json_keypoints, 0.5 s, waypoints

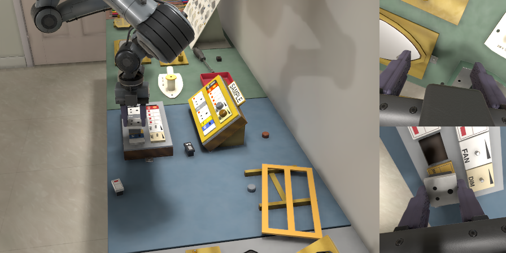R 169 -220 97, 0 1 -100, 98 -21 0, 43. L 293 357 151, 10 14 -99, 14 -98 -13, 94. Base. Camera 79 -1340 789, 19 82 -54, 97 -23 0
{"right": {"points": [168.9, -220.5, 216.9, 138.2, -213.4, 96.9, 199.6, -226.3, 96.8]}, "left": {"points": [280.8, 340.0, 269.7, 300.3, 300.9, 144.3, 284.9, 412.5, 158.5]}, "base": [0.0, 0.0, 0.000]}

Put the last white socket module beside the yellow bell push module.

{"right": {"points": [173.3, -170.0, 203.5, 148.2, -167.9, 83.4, 198.9, -171.2, 83.5]}, "left": {"points": [280.7, 340.1, 269.7, 300.2, 300.8, 144.4, 284.8, 412.4, 158.4]}, "base": [-0.1, 0.0, 0.000]}
